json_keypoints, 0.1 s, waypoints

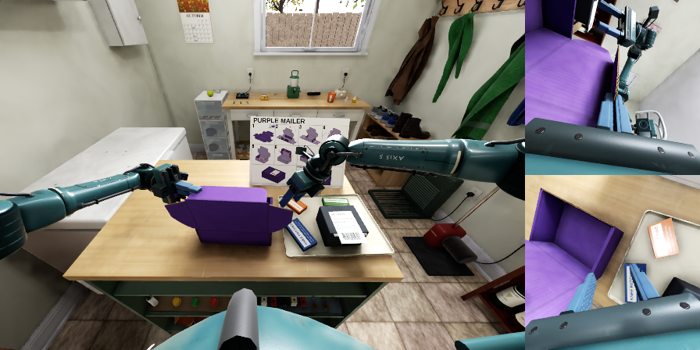R 483 -130 136, 11 40 -91, 53 -80 -28, 55. L 467 136 212, -47 -88 8, 19 -1 98, 2. Base. Camera 114 -8 540, 78 -7 -62, -9 -100 0
{"right": {"points": [469.5, -177.4, 245.4, 463.2, -99.6, 146.8, 503.1, -160.0, 125.5]}, "left": {"points": [523.0, 241.9, 202.2, 468.6, 136.3, 222.6, 464.4, 136.6, 200.8]}, "base": [0.0, 0.0, 0.000]}

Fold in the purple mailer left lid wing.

{"right": {"points": [416.5, -228.1, 231.3, 407.5, -126.4, 157.8, 473.7, -159.4, 142.8]}, "left": {"points": [522.9, 242.5, 199.6, 468.3, 136.9, 219.0, 464.5, 137.1, 199.4]}, "base": [0.0, -0.2, 0.000]}
